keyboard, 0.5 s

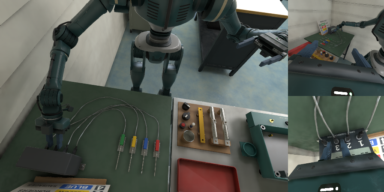R -337 618 122, -9 76 -65, 99 1 -13, 28. L 443 357 422, -92 18 -35, -33 12 94, 110. Base. Camera 675, 5 86 51, 100 -6 0

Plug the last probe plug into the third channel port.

R> d10 r58 w61 z22
